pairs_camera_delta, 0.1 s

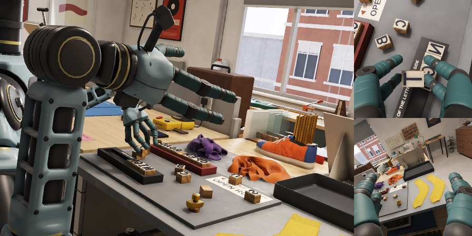R 28 -52 611, 71 8 69, 53 58 -62, 112, tips 19 -66 131, 19 66 131, -19 66 131, -19 -66 131. L -100 89 1325, 39 92 -5, -55 19 -81, 32, tips 19 24 131, 19 -24 131, -19 -26 131, -19 26 131. Base. Camera 458, 13 -97 -19

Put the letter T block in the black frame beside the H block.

R: position x=+0 y=+0 z=+0 rotation rx=+0.0 ry=+0.1 rz=+0.0 | L: position x=-41 y=-4 z=+10 rotation rx=-1.8 ry=+15.7 rz=+2.5 grip=+1 thumb thumb_x=+0 thumb_y=+0 thumb_z=+1 index index_x=+0 index_y=-1 index_z=+0 middle middle_x=+0 middle_y=+9 middle_z=-2 ring ring_x=+0 ring_y=-9 ring_z=-1 | base forward=+0 left=+0 turn_left=+0.0
